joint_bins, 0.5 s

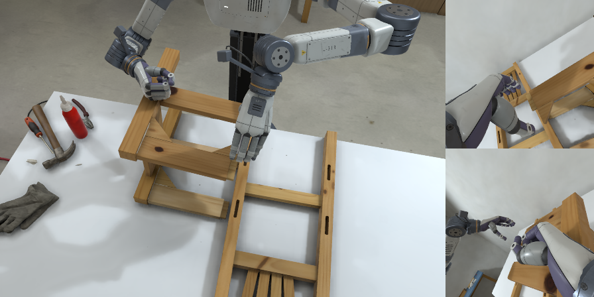R joints 13 31 -2 120 91 -52 51, 489 -111 1171, -10 99 -2, 99 10 -1, 0, tips 35 65 102, 21 42 63, 5 40 64, -10 38 59, -22 37 54. L joints 104 33 -93 93 74 -69 67, 632 83 1170, -1 -16 -99, -100 0 1, 84, tips 15 3 124, 21 -96 125, 4 -97 126, -13 -97 121, -27 -94 107. Torso joints 762. Base. Camera 1133 150 1887, -54 -12 -83, -22 98 0

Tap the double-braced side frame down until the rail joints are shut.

130 129 131 134 127 131 130 0 128 128 128 128 128 128 128 128 128 128 128 128 128 128 128 129 129 128 130 128 127 130 223 128 128 128 128 128 128 128 128 128 128 128 128 128 128 128 128 128 128 128
